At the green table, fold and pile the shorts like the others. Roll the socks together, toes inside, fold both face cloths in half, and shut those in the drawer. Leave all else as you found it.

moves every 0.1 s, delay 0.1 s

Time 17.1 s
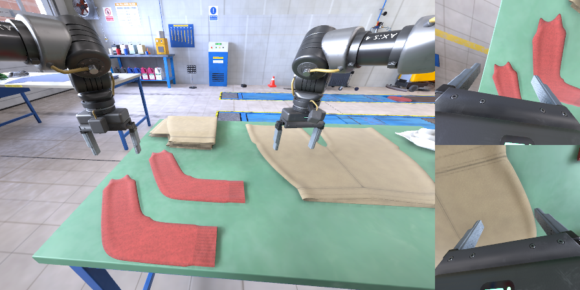C532 R564576368500600500400500493110e589501310 L426573357500600500600500507110e405498296 E496532

hold
E490501
E465503
E431505
E399508
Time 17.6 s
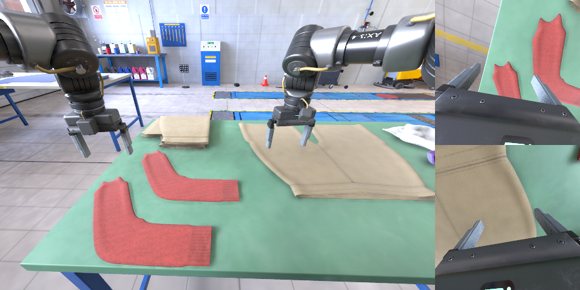C532 R548576375500600500402500482110e580501320 L412572347500600500598500518110e398498285 E490532

E379509
E375510
E389508
E420506
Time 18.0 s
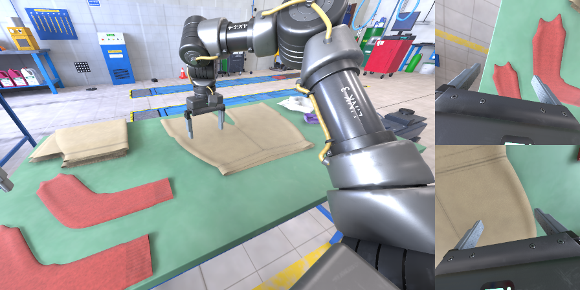C534 R481575381500600500419500442110e534500345 L371572298500600500581500558110e385498236 E464534

hold
hold
hold
hold
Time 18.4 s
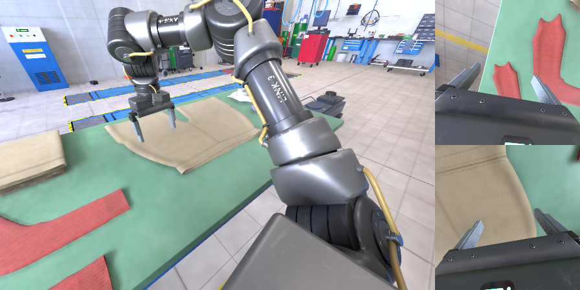C535 R450575373500600500433500426110e509500350 L359572269500600500567500574110e386497212 E452535

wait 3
R500499500 L500499500
R500496500e500497500 L500496500e500497500
R500493500e500493500 L500493500e500493500
R500489500e500488500 L500489500e500488500
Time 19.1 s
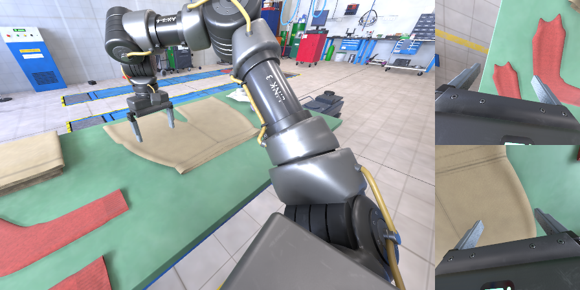C535 R450575373500600500433500426110e509500350 L359571269500600500567500574110e386497212 E452535

R501485500e500485500 L500485499e500485500
R500481499e500482500 L500481500e500482500
R500478499e500479500 L500478500e500479500
R500475500e500477499 L501475500e501477500
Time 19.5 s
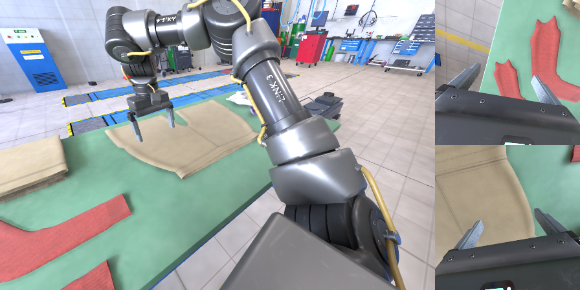C535 R450574373500600500433500426110e509499349 L359571269500600500567500574110e387496212 E452535

R500474500e499476498 L501474500e502476500
R500475500e500477499 L500475500e501477501
R500476500e500477499 L500476500e501477500
R500478500e500478500 L500478500e500478500
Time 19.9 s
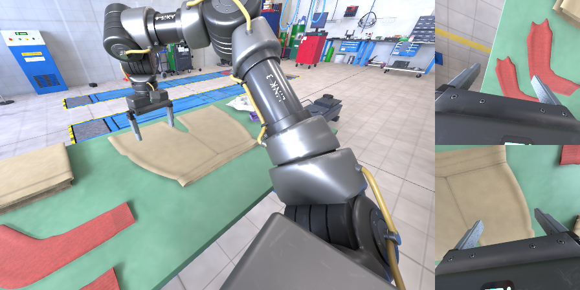C535 R450573373500600500433500426110e508498349 L359570269500600500567500574110e387495212 E452535

R500479500e500478500 L500479500e500478500
R500478500e500478500 L500478499e500478500
R500477500e500478500 L500478499e500478500
R500478500e500478501 L500478500e499478500
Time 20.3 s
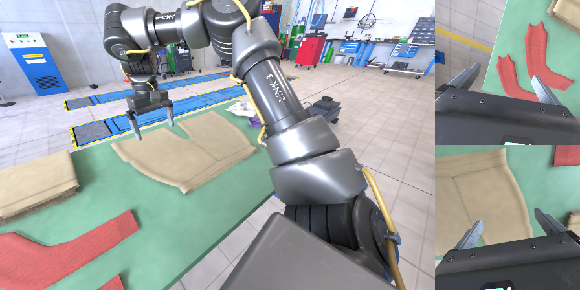C535 R450573373500600500433500426110e508498349 L359570269500600500567500574110e387495212 E452535

R500478500e500477501 L500478500e499477500
R501478500e500477500 L500477500e500477500
R501476500e500477499 L500476500e501477500
R500477499e500478500 L501477500e500478500
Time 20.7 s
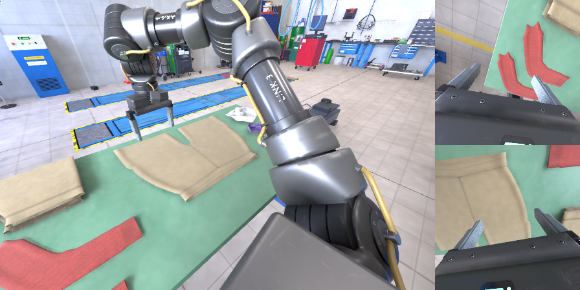C535 R450573373500600500433500426110e509498349 L359570269500600500567500574110e387495212 E452535

R500479499e500479501 L501479500e499479500
R500478500e500478500 L500478500e500478500
R500478501e500478500 L499478500e500478500
R500477500e500477499 L500477500e501477500
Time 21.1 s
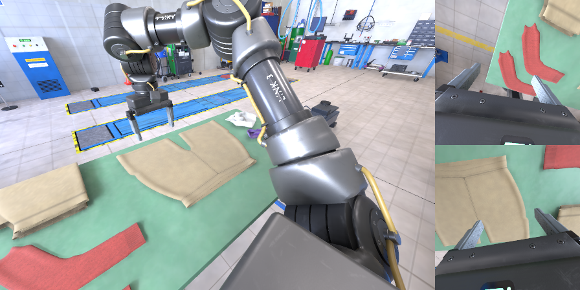C535 R450573373500600500433500426110e508498349 L359570269500600500567500574110e387495212 E452535

R500478500e500478500 L500478499e500478500
R500479499e500479500 L501479500e499479500
R500479500e500479500 L500479500e500479500
R500479500e500479500 L500479500e500479500
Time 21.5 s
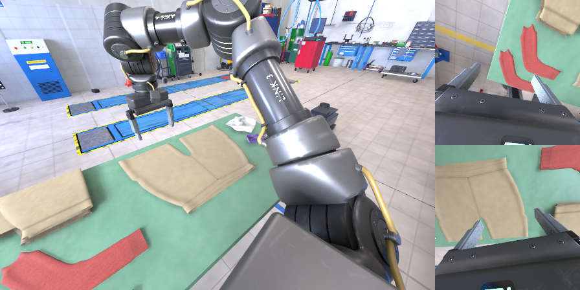C535 R450573373500600500433500426110e508498349 L359570269500600500567500574110e387496212 E452535

R500477500e500479500 L500478500e500478500
R501477500e500478500 L501478500e500478500
R500478500e500478500 L500477500e500478500
R500479500e500478500 L500478499e500478500
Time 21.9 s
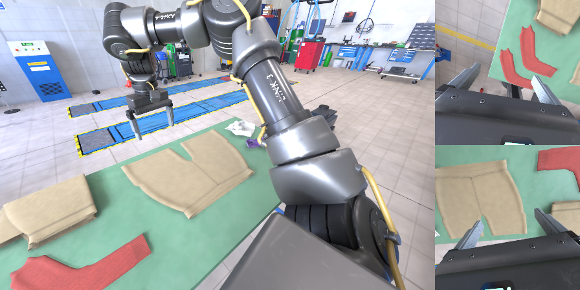C535 R450573373500600500433500426110e508498349 L359570269500600500567500574110e387495212 E452535

R500479500e500479501 L500479500e499478499
R500478500e500478500 L500478500e500478500
R500478499e500478500 L500478500e500478500
R500478499e500478500 L500478500e500478500
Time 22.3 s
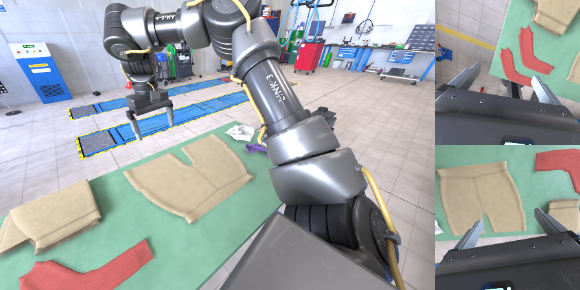C535 R450573373500600500433500426110e508499349 L359570269500600500567500574110e387497212 E452535

R501477500e500478500 L500478499e500478500
R500478500e500479500 L500479500e500479500
R500480500e500479501 L500480500e499480500
R500483500e501480502 L500482500e498480499
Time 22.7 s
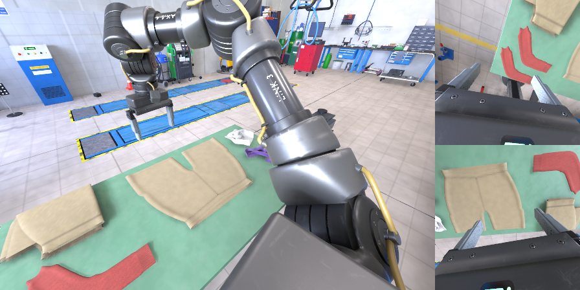C535 R450573373500600500433500426110e508498349 L359570269500600500567500574110e387496212 E452535

R500487500e501483503 L500486500e497483498
R500490500e501488502 L500490500e498488499
R500494500 L500494500
hold
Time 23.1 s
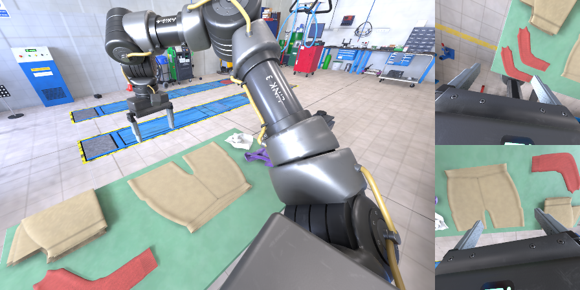C535 R450575373500600500433500426110e509500350 L359572269500600500567500574110e386498212 E452535

hold
hold
hold
E504502
E523512
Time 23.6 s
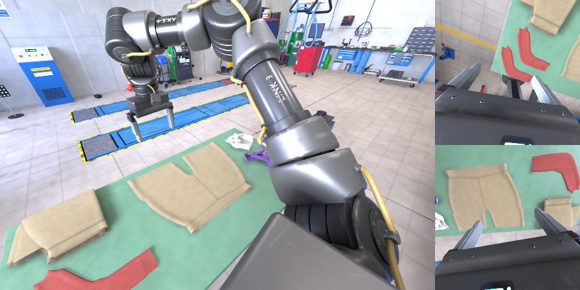C535 R450575373500600500433500426110e509500350 L359571269500600500567500574110e386497212 E452535

E554527
E588544
E612556
E619559
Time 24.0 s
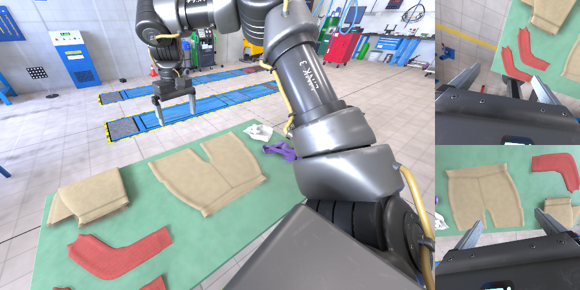C540 R475573381500600500421500438110e529498347 L368570294500600500579500562110e385496232 E462540

E607553
E578539
hold
hold
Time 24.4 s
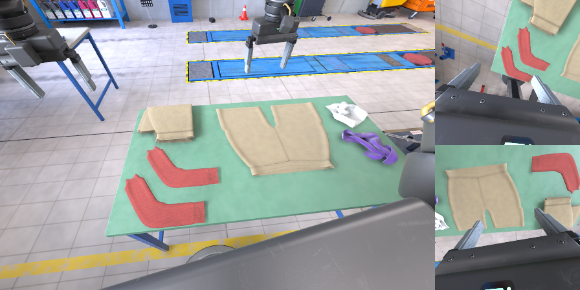C554 R548569378500600500402500482110e580494323 L412565351500600500598500518110e399491289 E490554

hold
hold
hold
hold
hold
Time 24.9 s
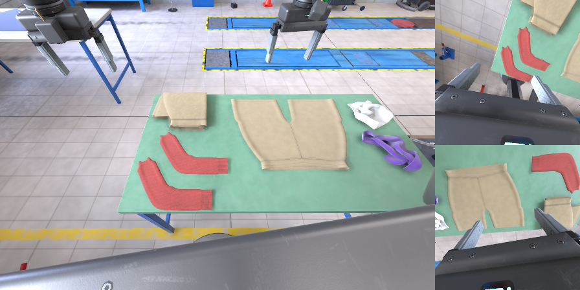C555 R553568376500600500401500486110e583494320 L417565355500600500599500514110e401491293 E492555

E507496
E529486
E562471
E597455
E625442
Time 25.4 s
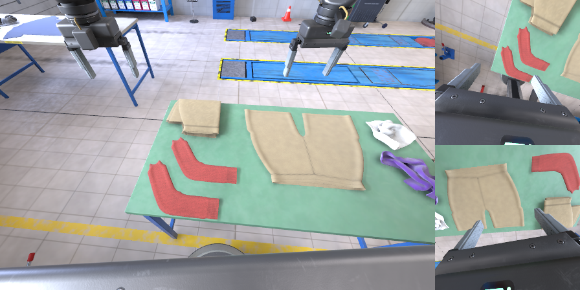C550 R581570362500600500400500506110e599495301 L443567368500600500600500494110e415493311 E503550

E640435
E642434
E629440
E603452
